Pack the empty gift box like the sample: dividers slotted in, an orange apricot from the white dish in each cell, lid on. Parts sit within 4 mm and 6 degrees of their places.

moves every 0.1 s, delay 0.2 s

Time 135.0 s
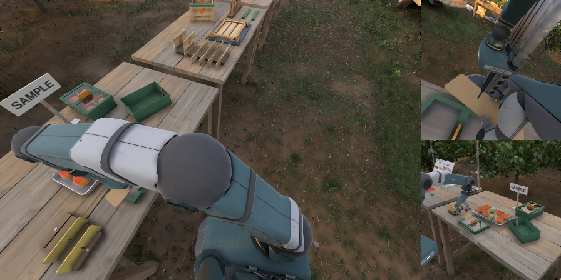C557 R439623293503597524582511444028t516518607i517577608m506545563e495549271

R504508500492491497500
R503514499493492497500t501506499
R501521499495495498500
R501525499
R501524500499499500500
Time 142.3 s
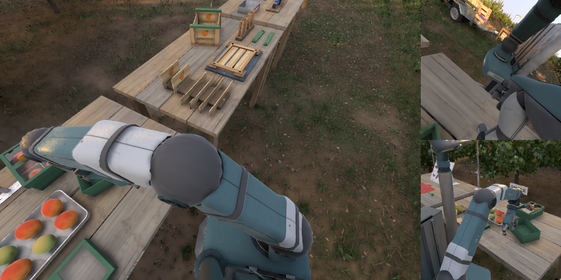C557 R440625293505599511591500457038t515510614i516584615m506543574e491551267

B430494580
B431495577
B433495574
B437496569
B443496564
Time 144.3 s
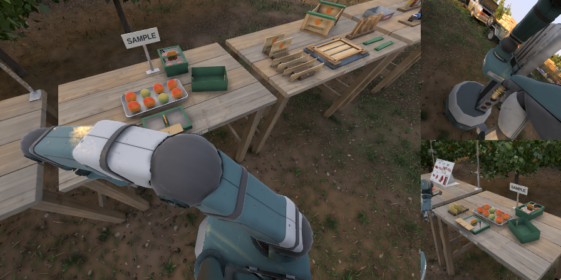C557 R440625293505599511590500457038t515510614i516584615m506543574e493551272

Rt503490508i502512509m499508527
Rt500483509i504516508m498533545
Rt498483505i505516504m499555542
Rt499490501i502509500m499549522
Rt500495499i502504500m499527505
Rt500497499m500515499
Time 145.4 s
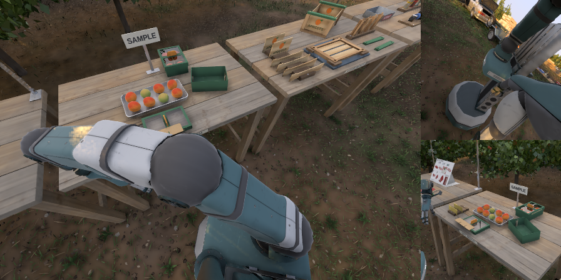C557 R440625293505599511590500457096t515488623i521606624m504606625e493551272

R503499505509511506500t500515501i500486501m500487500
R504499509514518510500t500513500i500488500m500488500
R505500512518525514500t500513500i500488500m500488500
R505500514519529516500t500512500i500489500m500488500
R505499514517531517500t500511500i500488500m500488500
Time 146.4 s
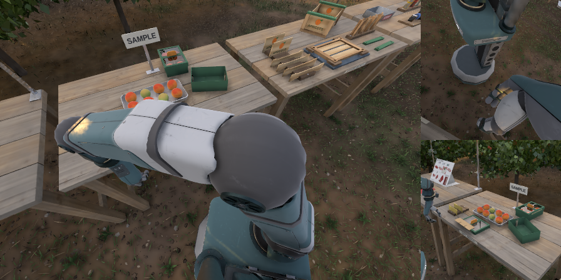C557 R443625305495582557519557420028t515525624i521566626m505569625e515536268

R503499515506533521500t500504500i500498500m500497500
R503499515504533521500t500501499i500497499
R503499515502533522500t500506498i500495498m500498499
R502499516500532523500t500501500i500499500m499500500
R503498516499532524500t500504500i500498500m500499500
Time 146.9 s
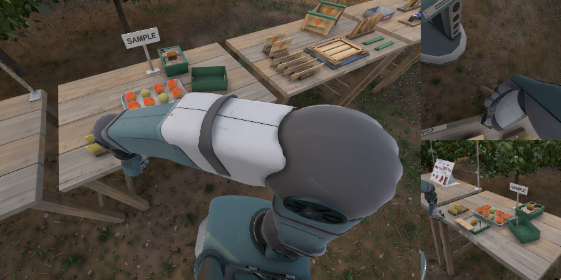C557 R445625314504576565450557435015t515531624i521560625m505562625e527531266

R503498516498531524500t501506498i500497499m500498499
R504498516496530525500t500499500i500502500m500499500
R504499516495529527500t499497501
R504499517495528528500t499496502i500504501m500501501
R505498517494527529500
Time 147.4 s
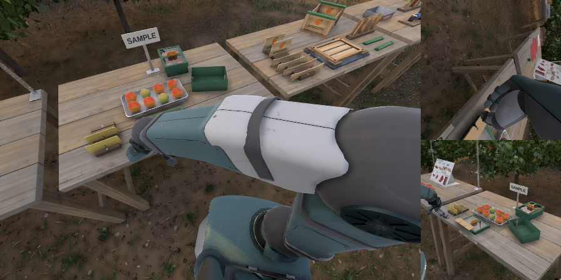C557 R446624322504581558405521476012t515534623i521560625m504561625e537529263

R506498517493525530500
R506498517492524531500
R506499518491522532500
R506500518491520533500
R507501518492518534500
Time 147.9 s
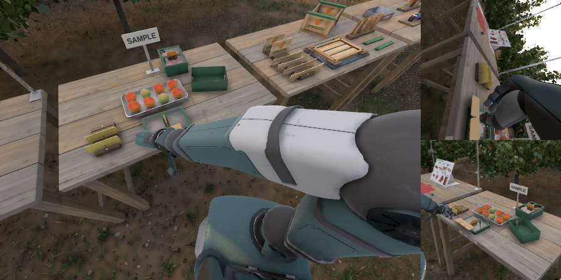C557 R448623330481585549408468521015t515532625i521562625m504562625e540529262

R507501518492516535500
R508502518491514536500
R507504518492511536500
R507508517493508534500
R505515512496505524500
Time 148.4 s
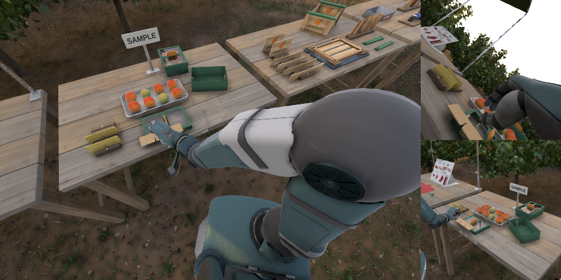C557 R450623339444569546452428550015t515532625i521562625m504562625e529532273

R503520507498502513500
R501514503
hold
hold
R500500500500500500500
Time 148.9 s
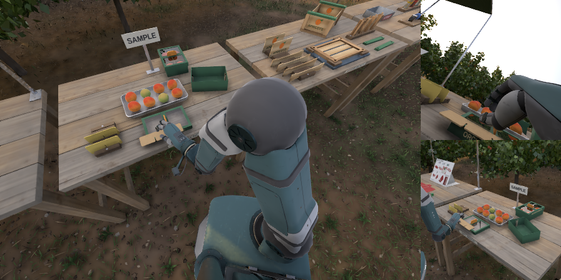C557 R451629342431556545473421555015t515532625i521562625m504562625e518539285

R500502501
R500509501
R500516501
R500522501
R500523501
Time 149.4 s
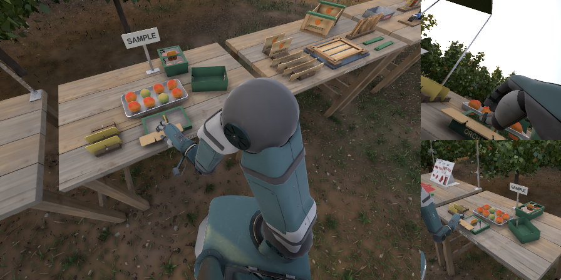C557 R451633343431556546473421555015t515532625i521562625m504562625e516542288

R500518502
R498512504
R497506507500501500500
R496502508
R497500506
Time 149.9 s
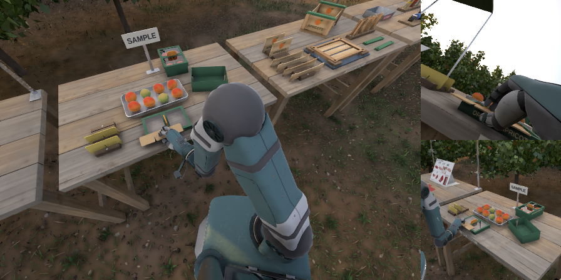C557 R450641344431556546473421556015t515532625i521562625m504562625e510548294

hold
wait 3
R501499499t500506500i500496500m500495500
R501498499
R501498499t500506500i500496500m500497500
R500498500t500500499i500495500m500500499
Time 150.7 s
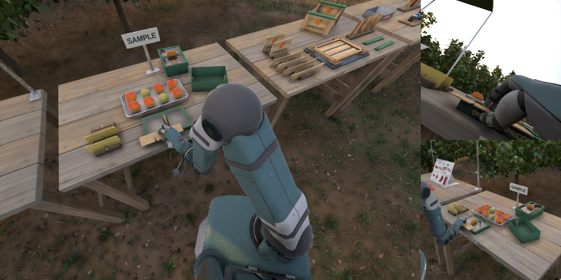C557 R450641346431556546473421556011t515534625i521560625m504561626e510548294

R500498500
R500496500i500495500
R500495500t500501500i500497500m500499500
R500494500t501506499i500498499m500498499
R500493500t501511497i500495497m500496498
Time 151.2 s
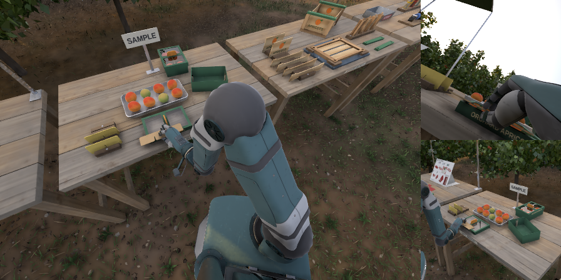C557 R450639346431556546473421556007t515535624i521554626m504560625e511547293

R500492500t501512496i499493496m500496498
R500489500t501509497
R501486500t501508497i499492497m500498499
R501482500
R500478500
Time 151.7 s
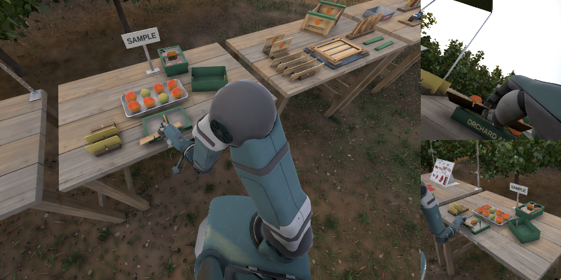C557 R450635346431556546473421556000t515540623i520553624m504557624e514543290

R498476503496500498500m500498500
R497477506491501496500
R496481509487501495500
R496486510485502495500
R495489511483502494500
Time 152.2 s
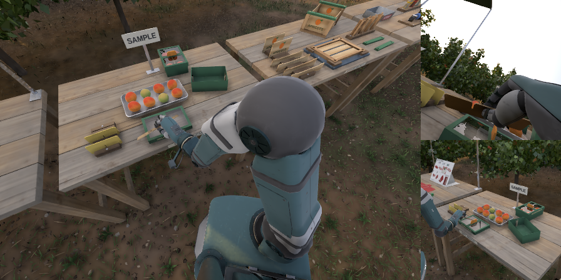C557 R449624347434562542471427562000t515540623i521552625m504557624e525535279

R495490511483503494500m500497499
R496490511484503494500
R496491512484504493500
R496491512484504493500
R495491511484504494500
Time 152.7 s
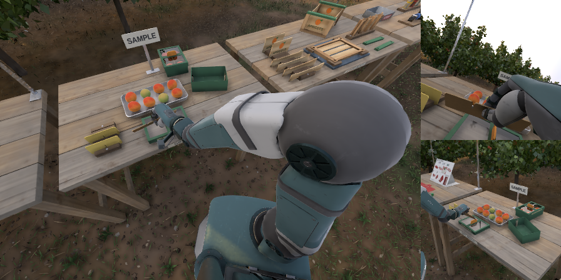C557 R446619352442578524468452582000t515540623i521552625m504556624e533531272

R495491511484505494500
R495492512484505493500
R496492512484505493500
R496492511485505493500
R497493509488505495500
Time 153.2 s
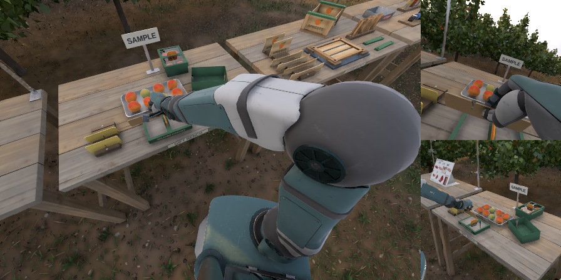C557 R444615357453588503471482594000t515540623i521552625m504556624e532532274

R497495507491504496500
R499498504495502497500
Rm500497498
R501500500
hold
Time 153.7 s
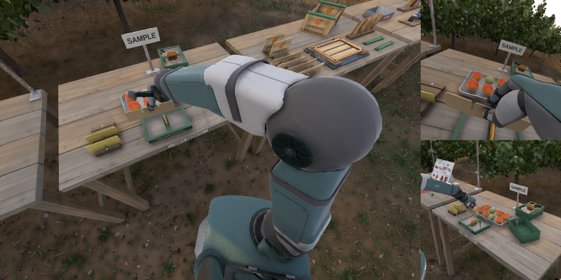C557 R443613360460591490477500597000t515540623i521552625m504556624e529533277

B501500499
B509500490
B524499474
R501501503 B540499461
R501501503 B551499457
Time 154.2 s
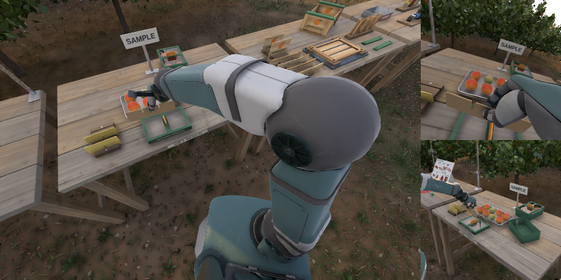C557 R443612361460591491477499597000t515540623i521552625m504555624e531533281

B556499451
B554499449
B545500455
B531500469
B514501486
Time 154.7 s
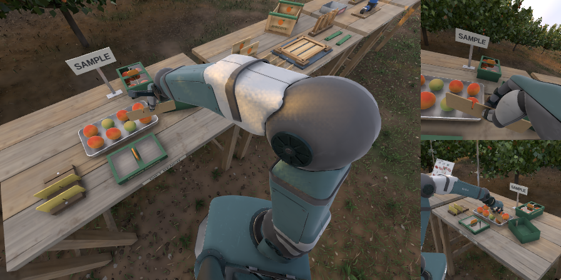C557 R443613360460591490477500597000t515540623i521552625m504555624e530533279

R499499498500500500500
Rt500507498
hold
hold
hold
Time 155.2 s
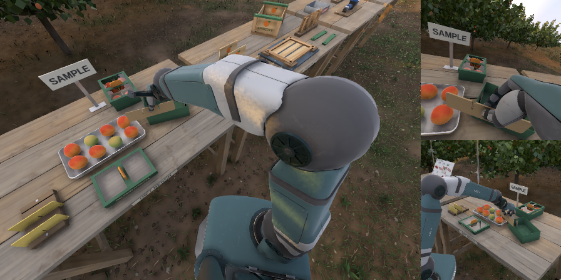C557 R443612360460591490477500597000t515540623i521552625m504555624e529533278

hold
hold
hold
hold
R502500510500501500500 B500500500
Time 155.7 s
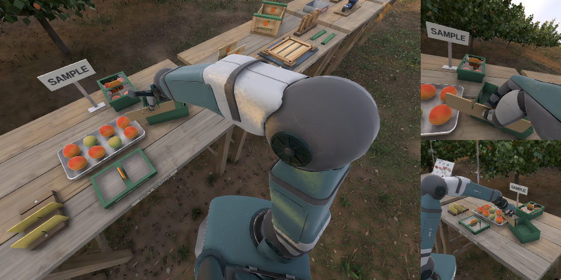C557 R443612360460591490477500597000t515540623i521552625m504555624e529533277

R503500522501502499500m501496498
R505500537501503498500
R507500547502503497500
R508500551502503497500
R508502548502503498500
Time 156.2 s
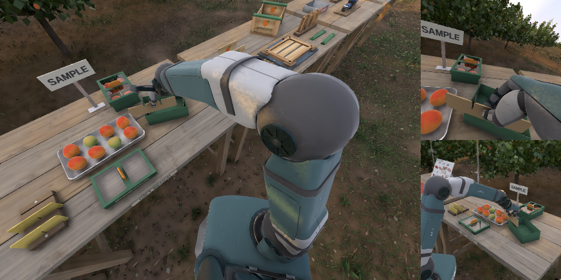C557 R444612371462592492480500598000t515540623i521552625m505555623e526537285

R506508534
R504512518501501500500
R502509507
hold
R501500500500500500500
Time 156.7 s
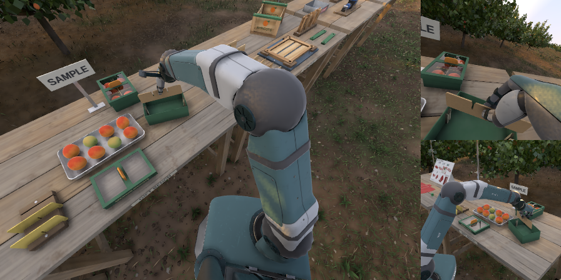C557 R447616389464593496483498599000t515540623i521552625m505555623e522542294

hold
R501501500
R501506500501500500500
R501510499501499500500
R501510499
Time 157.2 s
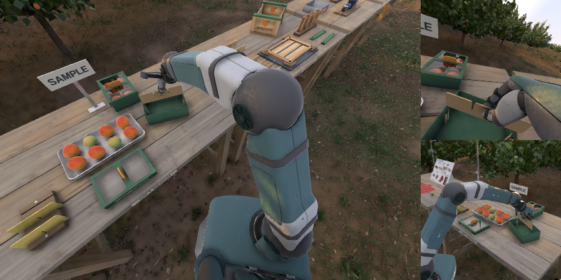C557 R447617389464593496483498599000t515540623i521552625m505555623e522542294

R500508499
R500506500
R500505500
R500504500t501508498i500494498
R499503500
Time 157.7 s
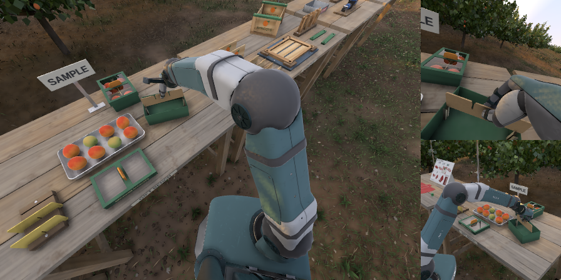C557 R447621389464593496483497598000t515540623i521552625m505555623e521543295

R498503499
R498503499
R499504500t501508497i499492497m500496498
R500506500
R501509500
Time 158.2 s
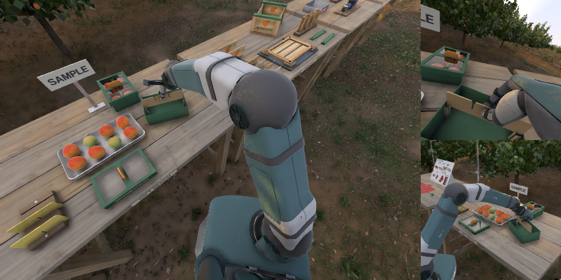C557 R446623389464593496482497598000t515540624i521552625m505555623e521543296

R501510500
R501507501
hold
hold
R500500500499500500500
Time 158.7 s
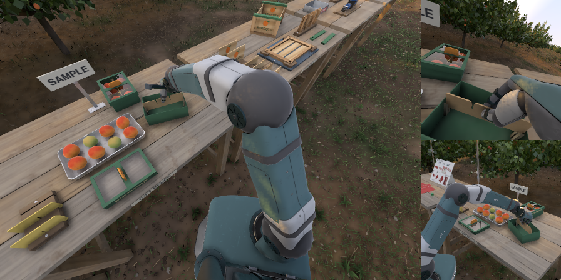C557 R447627389464593496482497598000t515540623i521552625m505555623e520544297

hold
hold
R500505500
R500511500500501501500
R501516500
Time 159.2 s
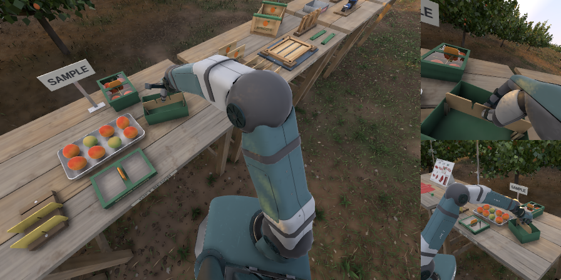C557 R446628389464593496483498598000t515540623i521552625m505555623e520545297

R501516500
R501514501
R501512501
R501509500
R501506500
